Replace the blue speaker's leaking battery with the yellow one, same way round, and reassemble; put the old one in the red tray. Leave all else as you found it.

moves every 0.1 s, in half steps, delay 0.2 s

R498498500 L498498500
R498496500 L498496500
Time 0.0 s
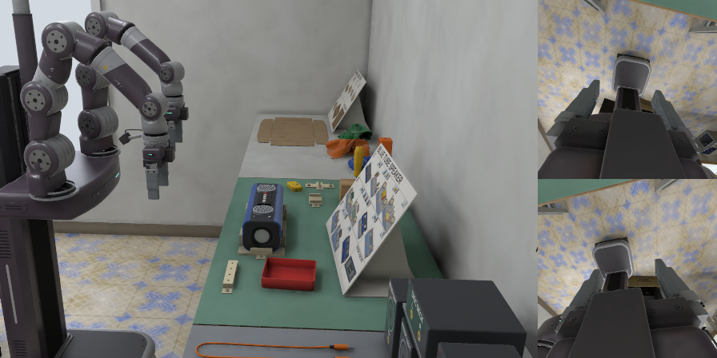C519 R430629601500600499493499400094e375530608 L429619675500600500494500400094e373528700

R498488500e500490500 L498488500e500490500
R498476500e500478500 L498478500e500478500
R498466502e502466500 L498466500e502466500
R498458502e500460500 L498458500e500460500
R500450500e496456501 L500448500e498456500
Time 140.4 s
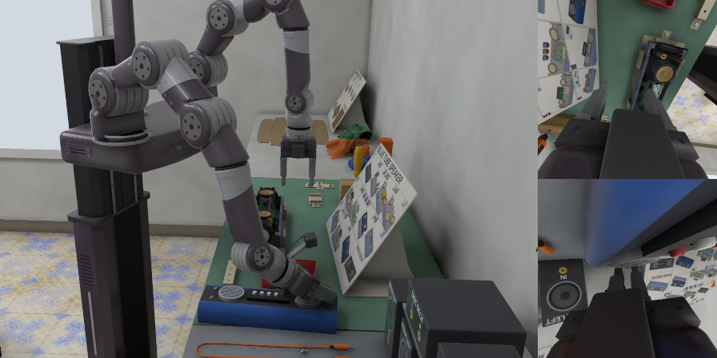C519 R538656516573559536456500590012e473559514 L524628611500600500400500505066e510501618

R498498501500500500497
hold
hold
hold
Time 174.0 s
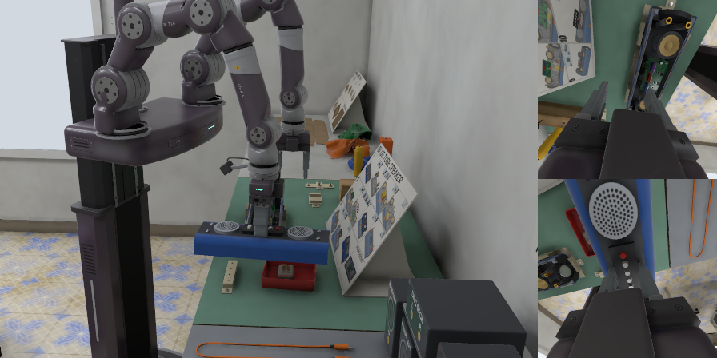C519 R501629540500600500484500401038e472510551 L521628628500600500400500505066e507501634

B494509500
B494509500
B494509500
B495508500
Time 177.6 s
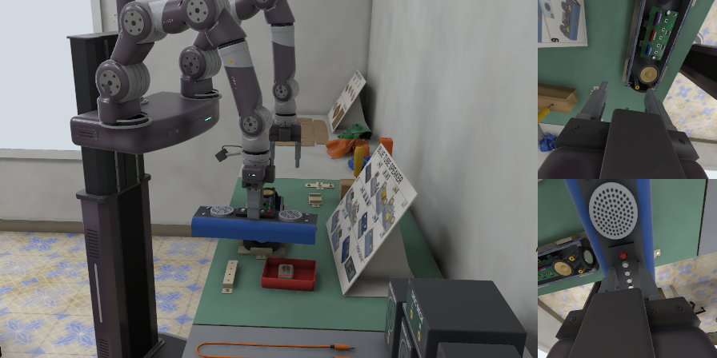C519 R496629565500600500484500401038e467510576 L516627652500600500400500505066e502501659

B494509500
B494509500
B494509499
B494508499
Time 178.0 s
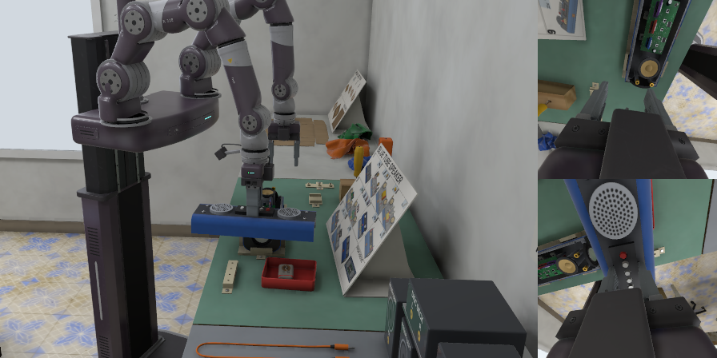C519 R495629569500600500484500401038e466510580 L515627656500600500400500505066e502501663

B495508500
B495507500
B496506500
B496505500
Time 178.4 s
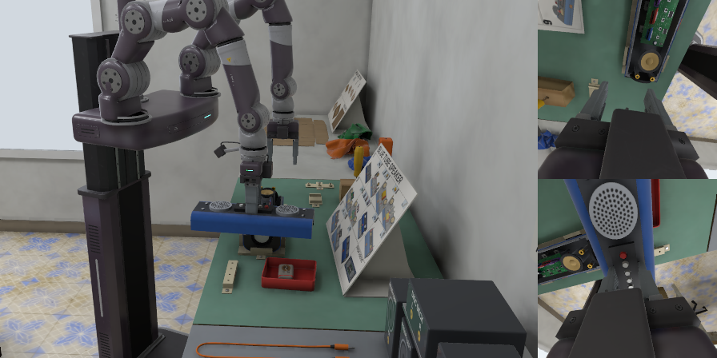C519 R494629573500600500484500401038e466510584 L515627660500600500400500506066e501501667

B497504500
B498503500
hold
hold
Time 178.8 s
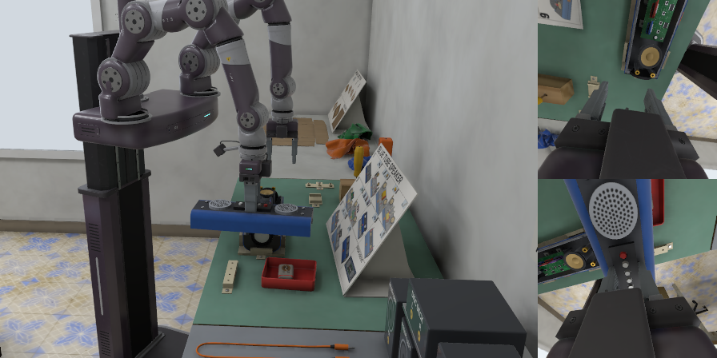C519 R494629575500600500484500401038e465510587 L514628663500600500400500506066e500501670

hold
hold
hold
R499496519500486500500 L499476507
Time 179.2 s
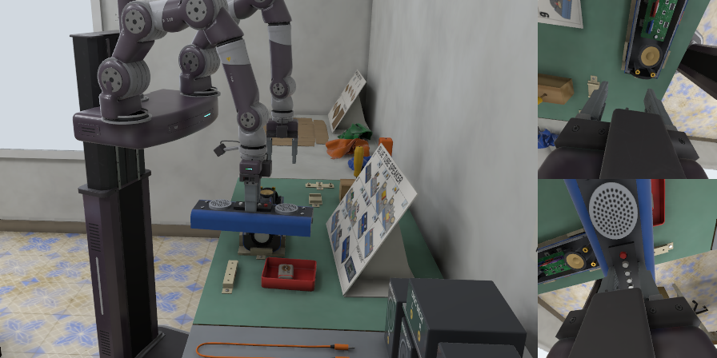C519 R494629576500600500484500401038e465510587 L514628663500600500400500506066e500501670

R503494535500468500500 L505456520
R506494556500452500500 L514462554
R510494570500440500500 L526480587
R512494578500432500500 L534492605
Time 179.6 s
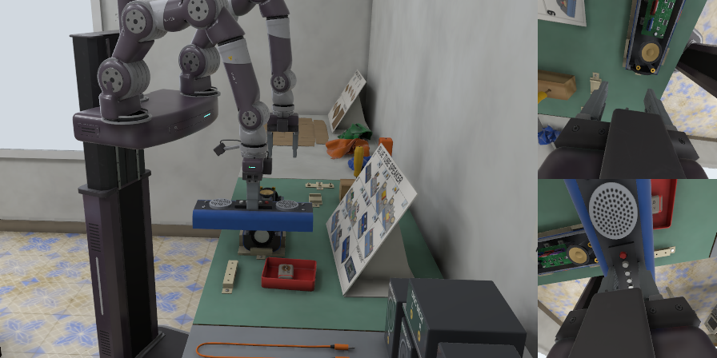C519 R495629580500600500498500400038e465509589 L515622666500600500400500506066e498498672

R513492580502430499500 L536496610
R510492579502430499500 L536500610
R509494577502430499500 L536500610
R510494579502428499500 L532498606
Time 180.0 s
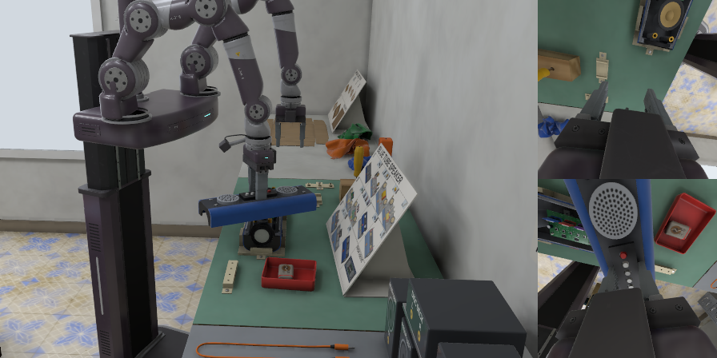C519 R497628596500600499545500411038e467508599 L523621687500600499400500506066e500496687

R510494579502428499500 L530498598
R510494579503428501500 L523498579
R509494577503430501500 L516498553
R509496573502432499500 L506498527
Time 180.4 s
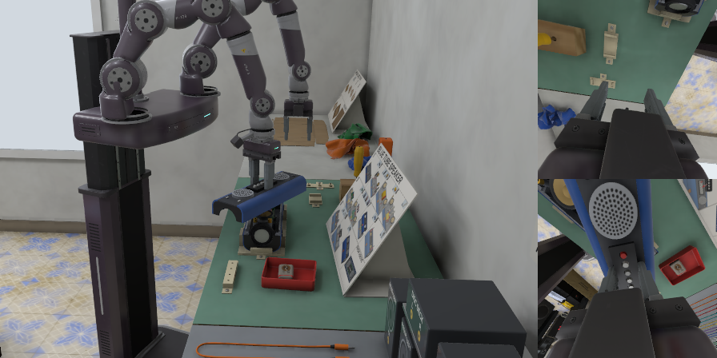C519 R500627613500600499583500445038e468508610 L530621707500600499400500506066e503498702

R506504563502438499500
R505520545502456499500
R502534529502478499500
R500540512502492499500
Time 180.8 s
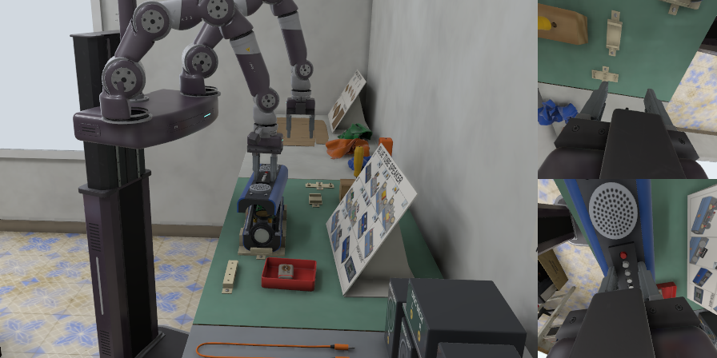C519 R502628627500600500599500488038e468510619 L531621713500600499400500506066e503499707

R499536503
R497522499
L497498499
hold
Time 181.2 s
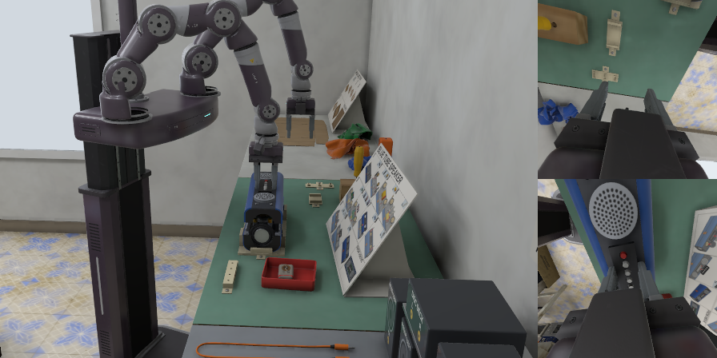C519 R503636630500600500600500494038e472516622 L531621712500600500400500506066e503499706

hold
hold
hold
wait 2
R496498497 L495496496
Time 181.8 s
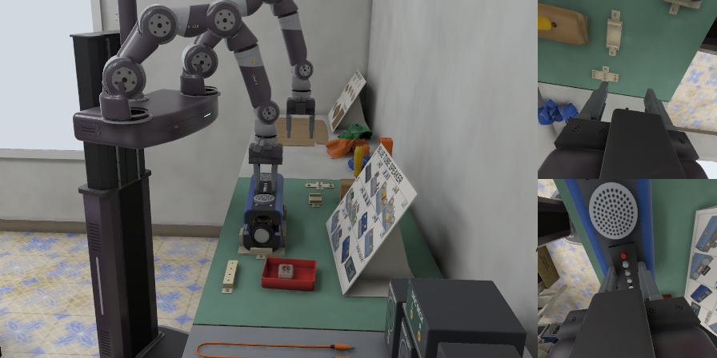C519 R503637630500600500600500494038e472517623 L531621713500600500400500506066e503499707

hold
hold
hold
R498510497
R496524497500502500500
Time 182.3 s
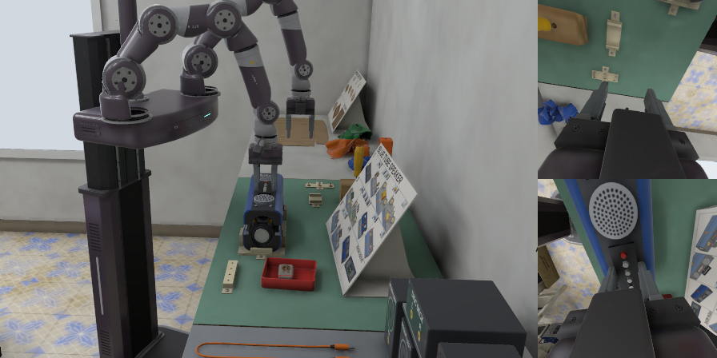C519 R502637629500600500600500494038e472517622 L531621712500600500400500506066e503499706

R496528497
R496522497
R497512499
R497506499
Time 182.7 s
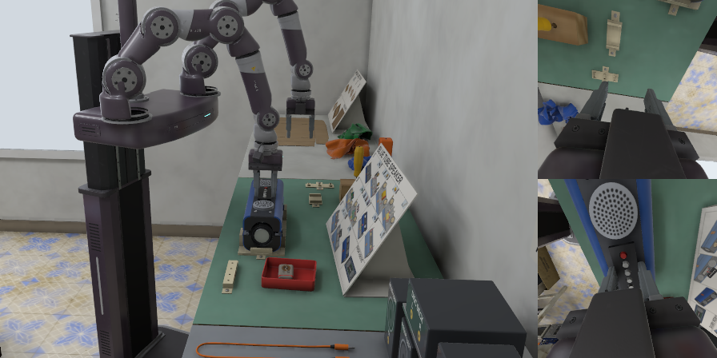C519 R502641629500600500600500493038e474521623 L531621712500600500400500506066e503499706

R497502499
R497502499
R497502499
hold
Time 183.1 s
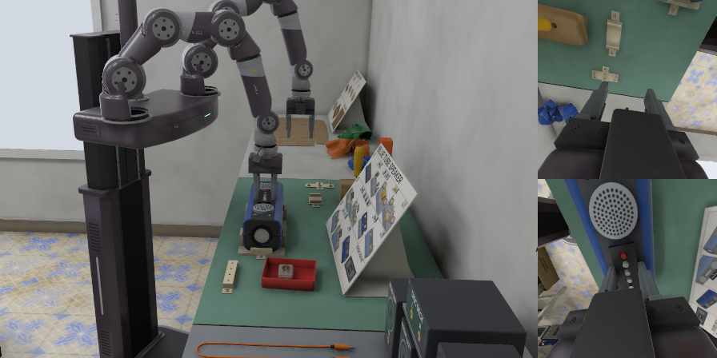C519 R502644629500600500600500493038e474523623 L531621712500600500400500506066e503499706

R497502499
R497502499
R497504499
R497504499
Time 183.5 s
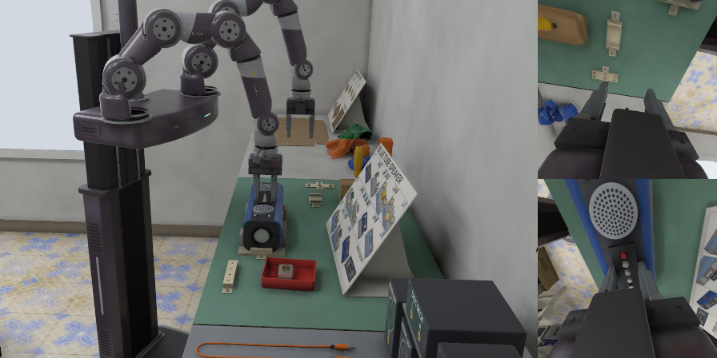C519 R502645629500600500600500493038e475524623 L531621712500600500400500506066e503499706

R497504499
hold
hold
R499498498500500500500
hold
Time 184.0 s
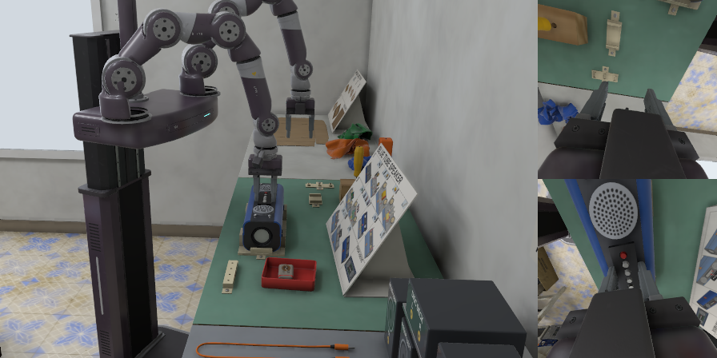C519 R502645629500600500600500493038e475524623 L531621712500600500400500506066e503499706

hold
hold
R497496499
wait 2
R497498499
R497498499500500500514
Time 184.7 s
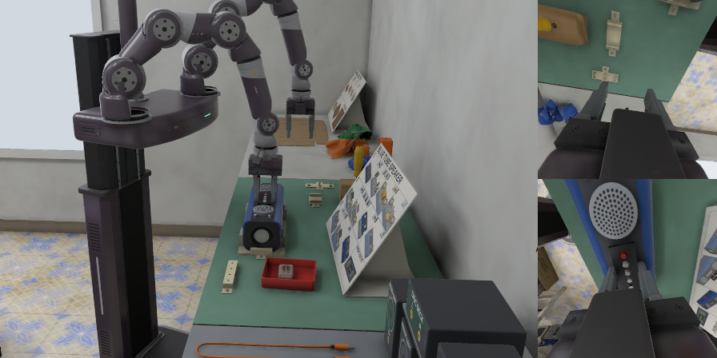C519 R502645629500600500600500493038e475524623 L531621712500600500400500506066e503499706

hold
hold
hold
R497496499 L501498497500496500514
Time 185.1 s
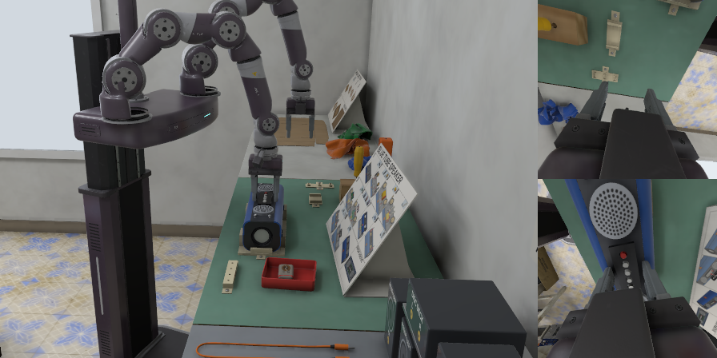C519 R502645629500600500600500493052e475524623 L531621712500600500400500506066e503499706

R497478499 L511494491500482500500
R495458496 L525488484500466500500
R488442484 L541482475500448500500
R478440464500504500500 L551478469502434499500
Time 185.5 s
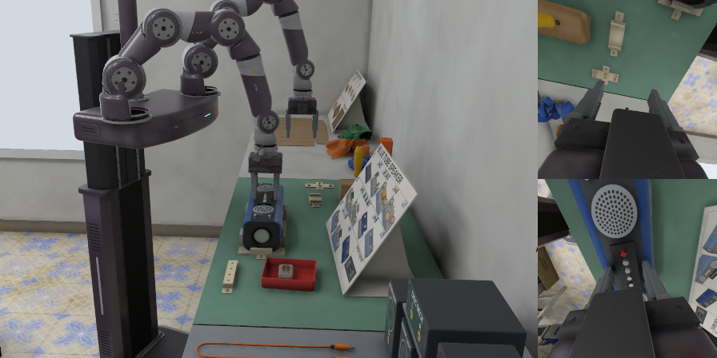C519 R502642629500600500600500493052e474523623 L533620711500600500400500497080e503499706

R464454435500508500500 L556476464502428499500
R454472414501510502500 L557476463500426500500
R448482403501510502500 L560478464499424498500
R444484401498512501500 L561478466499424498500
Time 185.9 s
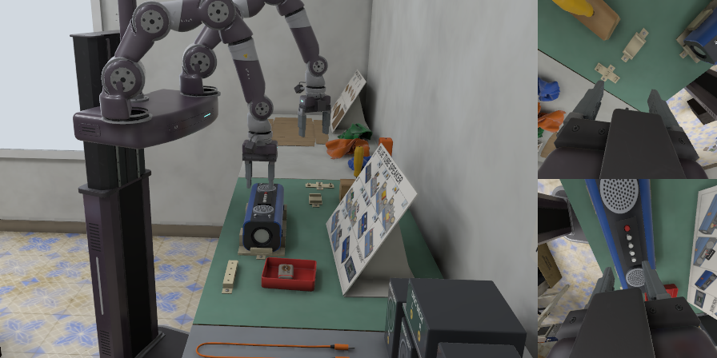C519 R497632620501600500599499490052e469512617 L544616705500600501412500452080e505499701

R444484401498512501500 L559478467499424498500
R445484402498512501500 L557476466500426500500
R444484401498512501500 L555476467499428498500
R444484401498512501500 L550480470499434498500
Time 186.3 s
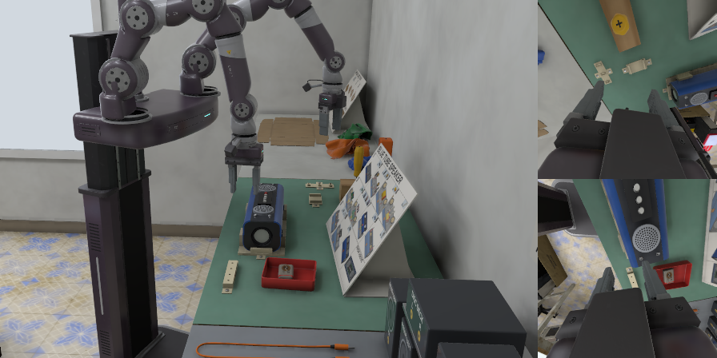C519 R487628600500600501598500482052e464506604 L557612698500600500450500413080e509502697

R444484401498512501500 L537484477499450498500
R444484401498510501500 L525488484499468498500
R444484401498510501500 L511494491499484498500
R445484402498512501500
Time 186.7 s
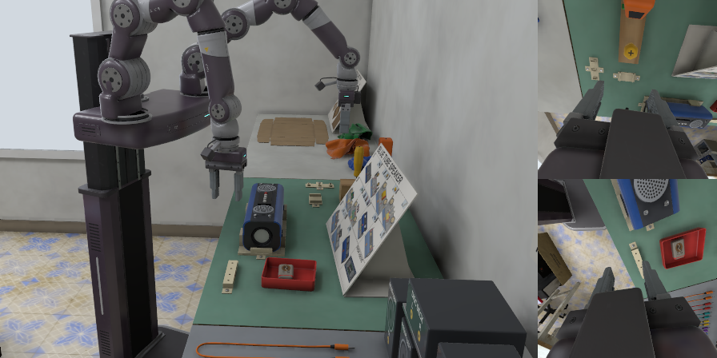C519 R476625580501600501596500473052e457502590 L567608692499600500489500401080e512506693

R445482402497512502500
R445484402497512502500
R447486406498510501500
R454486414499510503500
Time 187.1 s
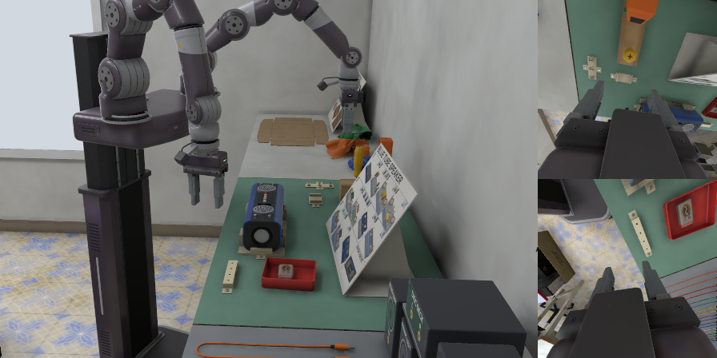C519 R465622560501600501594500466052e447500577 L568608691500600500494500400080e513506693

R463488434499508503500
R475492455497506502500
R486496478
hold
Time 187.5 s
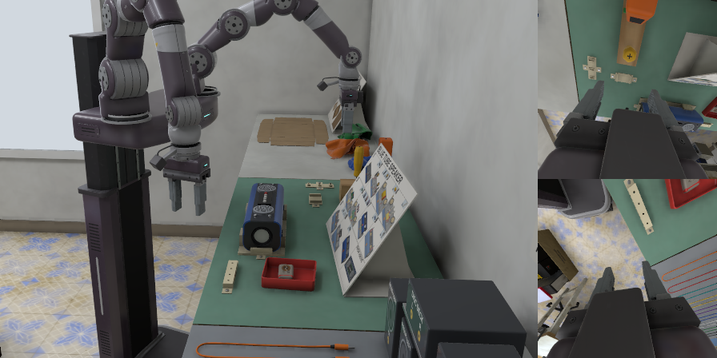C519 R457619544500600501592500460052e439499568 L568608691500600500494500400080e513506693

hold
hold
hold
hold
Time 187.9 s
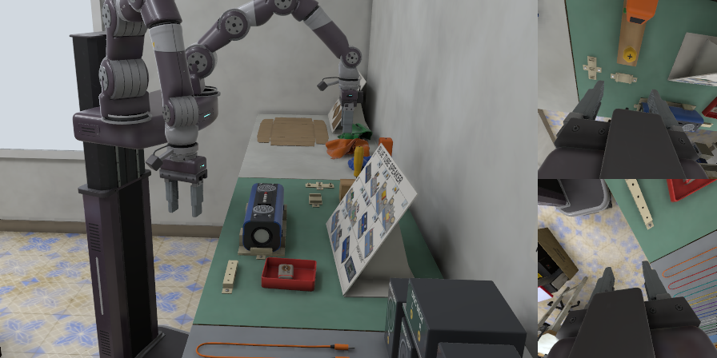C519 R456619542500600500591500459052e438499567 L568608691500600500494500400080e513506693

B504501500
B516505501
B530510501
L509504500501500502500 B543514502
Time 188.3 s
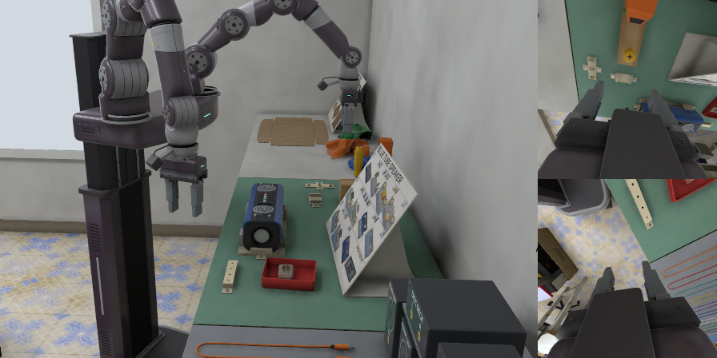C519 R456619542500600500591500459052e439499567 L568608691500600500494500400080e514506693

R513502499501500502500 B550516502
B552516502
B547515502
B537512501
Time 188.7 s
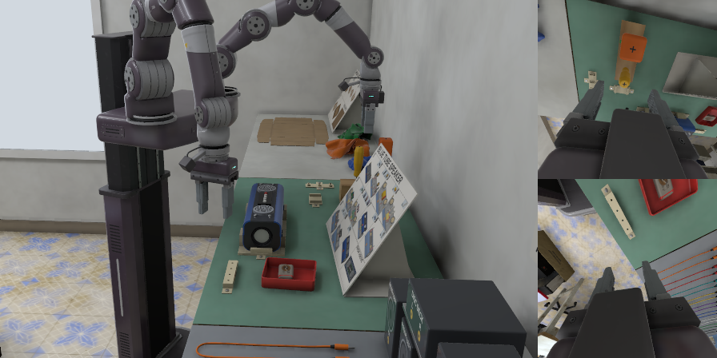C519 R477619540500600500592500460052e456500566 L588608690499600500494500400080e530507691

B523507501
R488496502
hold
hold
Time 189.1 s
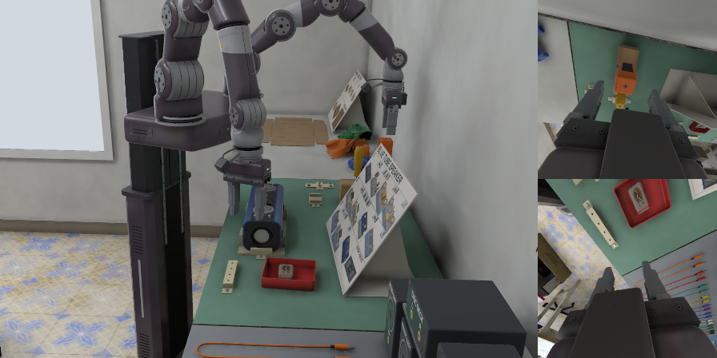C519 R492619539499600500592501460052e472499564 L602609689499600500495500400080e546506690

hold
hold
hold
hold
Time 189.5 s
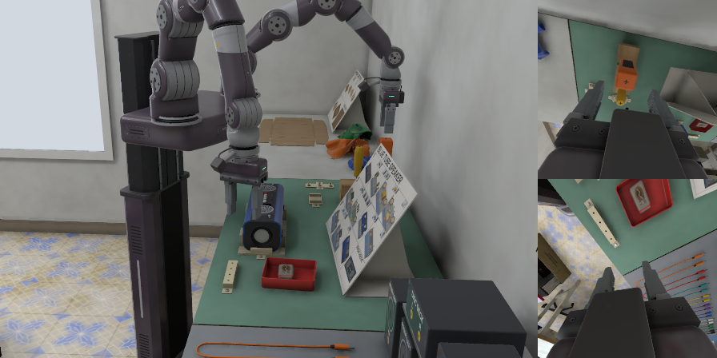C519 R489619539500600500592500460052e473499564 L600608689500600500495500400080e546506690

hold
L492496502
L493496504499500498500
hold
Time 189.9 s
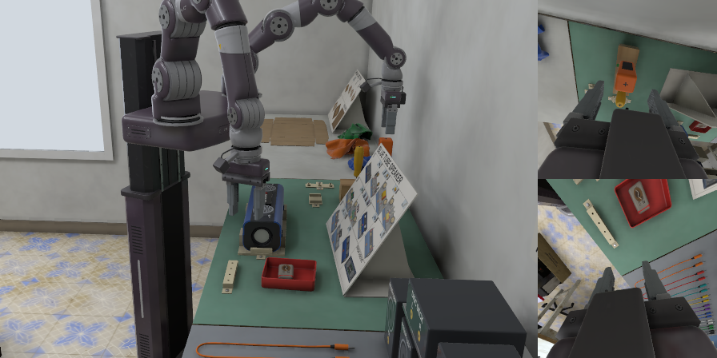C519 R490619539500600500592500460052e473499564 L601608689500600500495500400080e546506690

hold
L498498501
hold
hold
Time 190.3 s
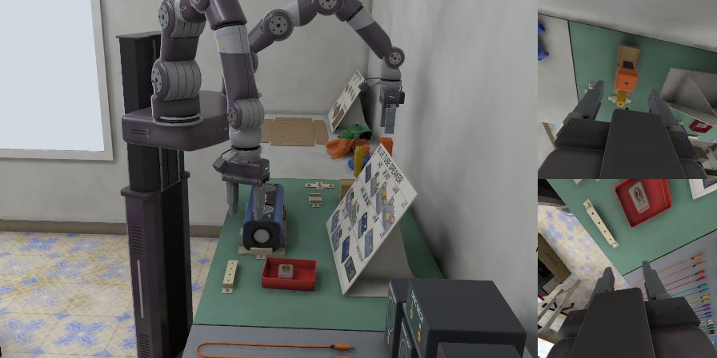C519 R490619539500600500592500460052e473500564 L601608689500600500495500400080e546506690

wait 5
L496500502
hold
L498498501
hold
